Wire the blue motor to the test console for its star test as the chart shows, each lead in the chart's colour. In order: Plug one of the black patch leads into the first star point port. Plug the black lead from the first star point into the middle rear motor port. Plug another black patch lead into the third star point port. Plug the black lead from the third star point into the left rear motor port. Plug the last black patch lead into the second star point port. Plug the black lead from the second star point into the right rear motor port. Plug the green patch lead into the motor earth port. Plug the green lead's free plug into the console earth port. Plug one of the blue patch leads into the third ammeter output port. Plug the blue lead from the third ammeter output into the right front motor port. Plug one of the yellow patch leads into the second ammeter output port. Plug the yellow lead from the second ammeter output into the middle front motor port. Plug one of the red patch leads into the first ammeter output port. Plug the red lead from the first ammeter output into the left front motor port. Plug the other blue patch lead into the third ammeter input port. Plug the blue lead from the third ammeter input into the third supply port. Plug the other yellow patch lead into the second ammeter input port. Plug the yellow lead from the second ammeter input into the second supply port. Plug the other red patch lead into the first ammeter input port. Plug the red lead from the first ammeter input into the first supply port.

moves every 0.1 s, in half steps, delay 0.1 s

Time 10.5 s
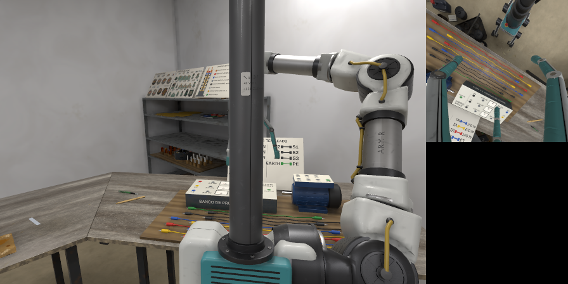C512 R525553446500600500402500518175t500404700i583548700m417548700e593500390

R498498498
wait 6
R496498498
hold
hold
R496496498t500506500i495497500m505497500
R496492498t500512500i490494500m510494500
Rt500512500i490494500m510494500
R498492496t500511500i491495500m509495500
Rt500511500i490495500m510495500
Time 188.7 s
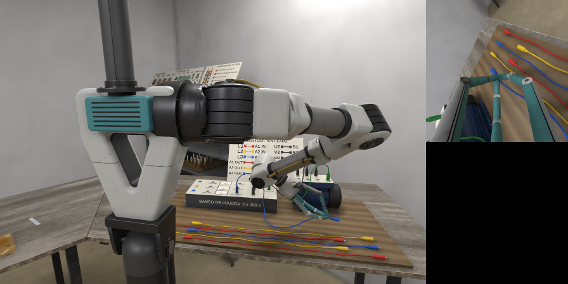C512 R600615464576565488437576514000t500497700i505503701m495503701e594525408

R505420532532534511500t500525488i468481482m532482482
R505420536532536511500t500526488i467480481m533481481
R505424536534538511500t500527487i466480480m534480480e508466488
R507426536534538511500t500528486i465479479m535479479
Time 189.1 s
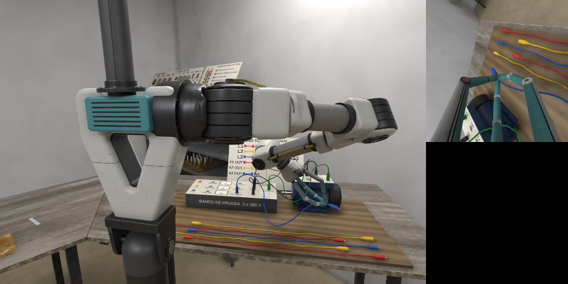C512 R601604469569571486437568538000t500497700i505503701m495503701e596520405

R507428536534538511500t500529486i464478478m536479478
R507428536534536511500t500530485i462478477m538478477
R505430534534536511500t500531485i461477476m539477476
R507432534534536511500t500531484i460476475m540477475
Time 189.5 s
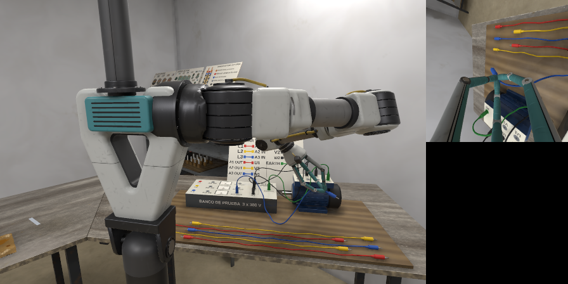C512 R602594475562578487444555562000t500498700i504503701m495503701e596516404

R505434532534538511500
R505436532534538511500
R505436534534536511500
R503438532534536511500
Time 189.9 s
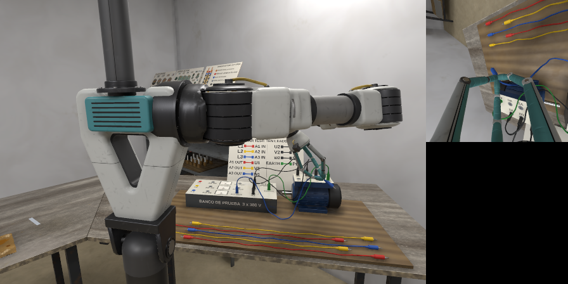C512 R603584481554584490455538581000t500498699i504503701m495503701e597513403

R503442532534536513500
R503444530534536513500
R501446530534536511500
R499448530534538511500e502484492
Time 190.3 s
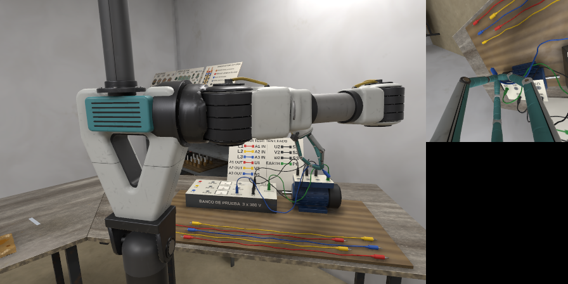C512 R603575487546589497473517595000t500498699i504503701m495503701e597511401

R497450530534538511500
R497454530534536511500
R497458530534536511500
R497462532534536511500
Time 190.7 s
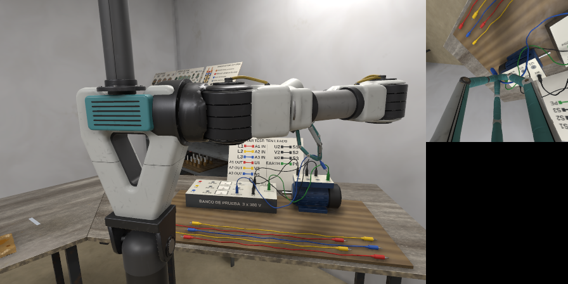C512 R603569492541591504490501599000t500498699i504503701m495503701e598509401

R495466534534536513500
R495472536534536513500
R497478536536536513500
R501486536536538511500
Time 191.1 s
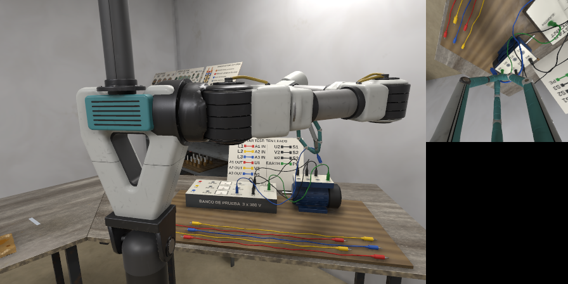C512 R602564498536592513510482598000t500498699i504503701m495503701e598509400

R507496536534538511500
R511506536534536511500
R517516532534536511500
R523524526536536511500
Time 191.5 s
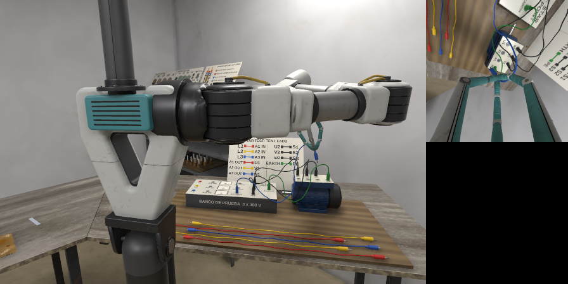C512 R604564506534591524533464587000t500498699i504503701m495503701e598511399

R524536517536536511500
R526544513534536511500
R524556511530532511500e507520468
R522564512526528509500
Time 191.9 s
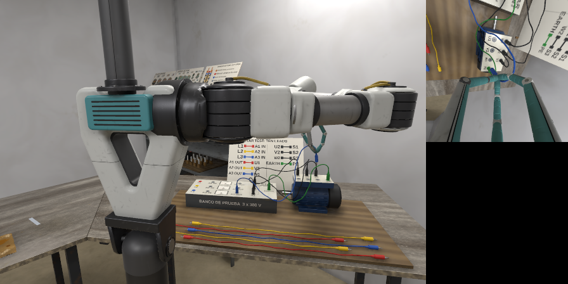C512 R608570509534588533550453573000t500498699i504503701m495503701e599515394

R518564512518518506500
R512558510
R508538508
R502520504
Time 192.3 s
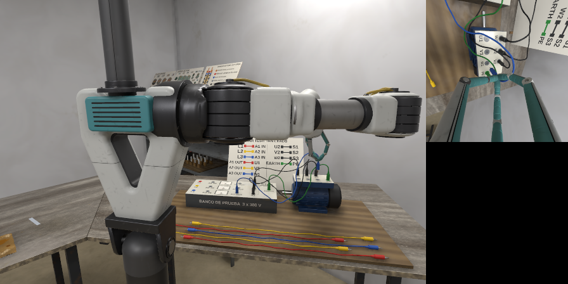C512 R611580511535586538558449563000t500498699i504503701m495503701e599518393

R498506500
hold
hold
hold
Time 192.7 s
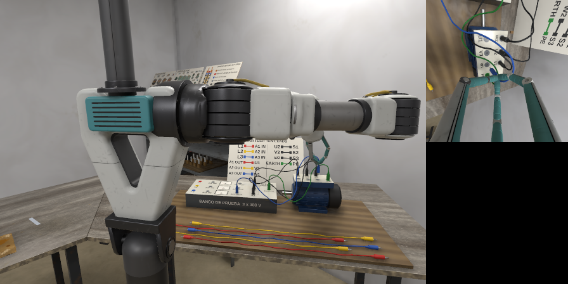C512 R612582512535586538558448563000t500498699i504503701m495503701e599518393

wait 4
R496494498
hold
hold
hold
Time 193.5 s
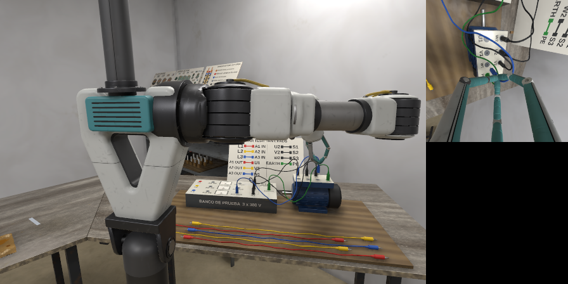C512 R612581511535586538558448563000t500498699i504503701m495503701e599518393

R492504496
R488510492
R488514492
R492514494
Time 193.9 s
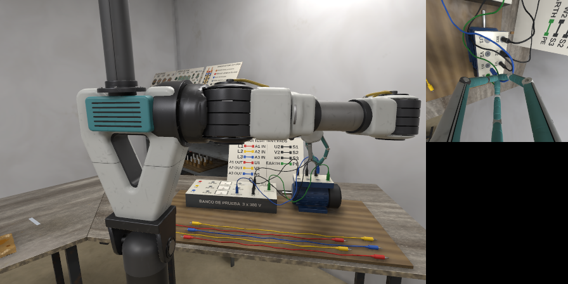C512 R611583511535586538558448563000t500498699i504503701m495503701e599518393

R498514498
R502512500
R506512502
R506512502
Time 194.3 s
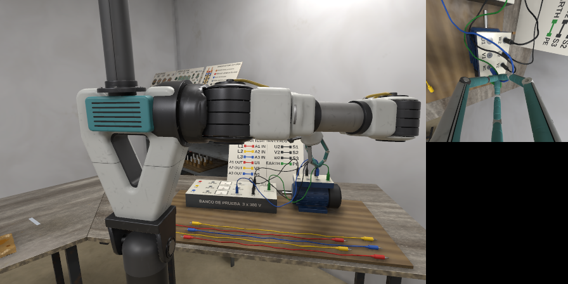C512 R611585511535586538558448563000t500498699i504503701m495503701e599519393

R504512502
R500512502
R498508502
hold
